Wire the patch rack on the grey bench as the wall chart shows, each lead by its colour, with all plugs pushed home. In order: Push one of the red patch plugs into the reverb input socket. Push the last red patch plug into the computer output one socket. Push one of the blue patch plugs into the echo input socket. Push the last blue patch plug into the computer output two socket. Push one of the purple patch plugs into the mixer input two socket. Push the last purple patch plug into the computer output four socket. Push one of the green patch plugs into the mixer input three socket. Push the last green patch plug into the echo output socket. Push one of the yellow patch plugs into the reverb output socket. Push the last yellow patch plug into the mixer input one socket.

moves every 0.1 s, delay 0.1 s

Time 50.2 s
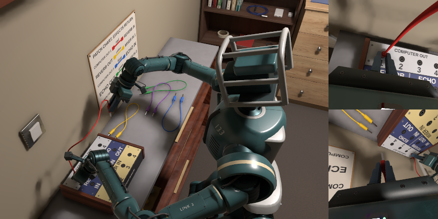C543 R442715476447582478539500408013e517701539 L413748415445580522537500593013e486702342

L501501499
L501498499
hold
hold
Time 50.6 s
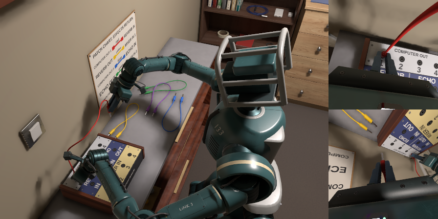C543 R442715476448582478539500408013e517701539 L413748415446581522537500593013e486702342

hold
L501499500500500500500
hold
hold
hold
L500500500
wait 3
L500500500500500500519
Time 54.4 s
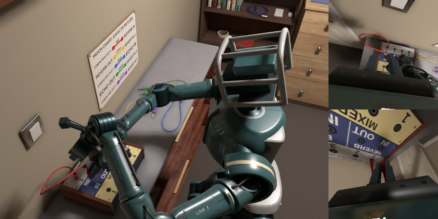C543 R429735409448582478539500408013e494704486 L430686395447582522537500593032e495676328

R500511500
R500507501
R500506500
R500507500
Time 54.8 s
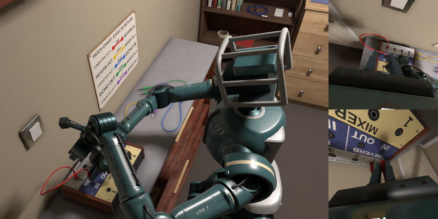C543 R429739409448582478539500408013e495706486 L430686395447582522537500593032e495676328

R500507500
R500507500
hold
hold
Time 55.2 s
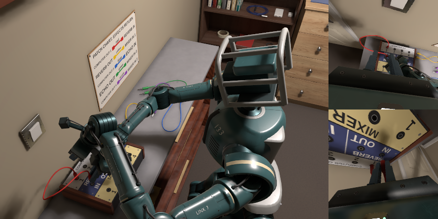C543 R429742409448582478539500408013e495708486 L430686396447582522537500593032e495676328

hold
R500506500
R500512500
R500516500
R500516500
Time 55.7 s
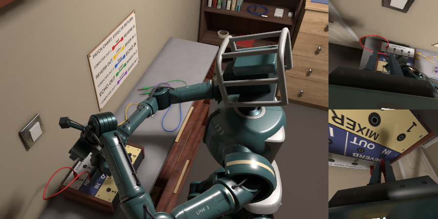C543 R429744409447582478539500408013e495709486 L431686396447582522537500593032e495676328

R500518500
R500520500500500498500
R500514500
hold
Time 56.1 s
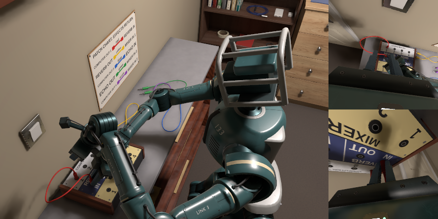C543 R429747409446581477539500408013e496711487 L431686396447582522537500593032e495676328

hold
R500511500
R500508500
R499504500
R499501500
R499499500
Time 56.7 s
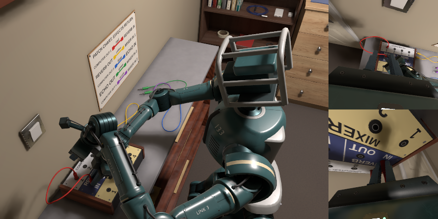C543 R429747409447582477540500408013e496711487 L431686395447582522537500593032e495676328

R500498500
hold
L500500500
hold
R500500500
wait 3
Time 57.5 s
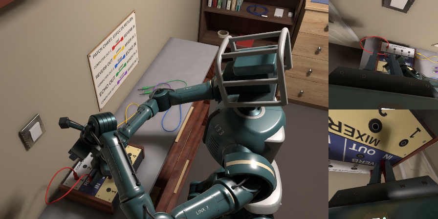C543 R429747409448582478539500408013e496711486 L430686395447582522537500593032e495676328

R500500500500500500523 L500500500500500500504
hold
hold
hold
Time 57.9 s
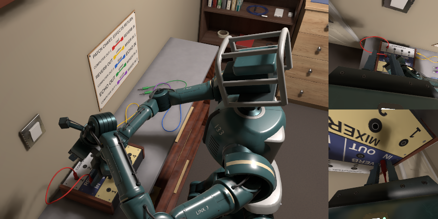C543 R429747409448582477539500408026e496711486 L430686395447582522537500593036e495676328

hold
hold
R501499500 L501500500
R507489503 L509497496
R515475507 L520493492
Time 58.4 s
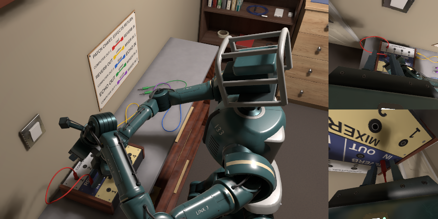C543 R430747409448582478539500408036e496711486 L431686395447582522538500593036e495676328

R523462510 L530490488
R528456512 L534489487
R533455511 L533490487
R538457509e499481515 L529491489
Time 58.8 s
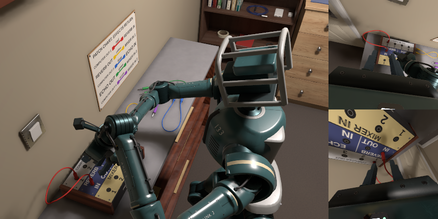C543 R440730414447582477539500408036e495706493 L444682390446582522537500593036e499676321

R543460506e499481511 L524492491
R546464503e499483505 L519494492
R543470501e499486501 L512497495
R537476500e498486498
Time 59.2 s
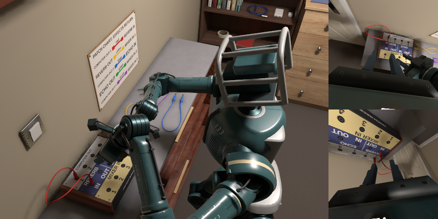C543 R459713416447582477540500408036e495699497 L453679386446582522537500593036e504675316

R530482500e499483499 Le500501501
R524485500e500479501 Le500500500
R515489500e500483501
Re501494501
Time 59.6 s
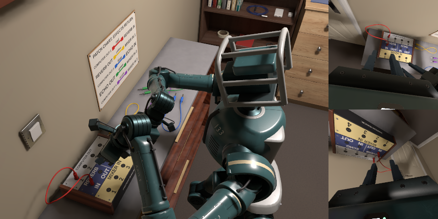C543 R471706416447582477539500408036e494691497 L454679386447582521537500593036e505674316

Le501500500
hold
hold
hold
